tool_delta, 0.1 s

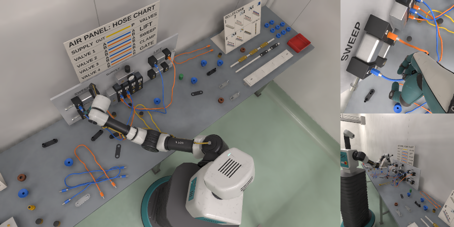R -313 1189 542, -76 64 -15, 49 71 50, 10, tips 18 29 107, 18 65 108, 6 43 74, -10 41 66, -21 39 60. Base. Camera 2301, 10 90 43, 99 -11 0

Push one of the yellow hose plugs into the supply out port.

R485498483509483478501i500500500m500500500r500500499l500500500 B500500500
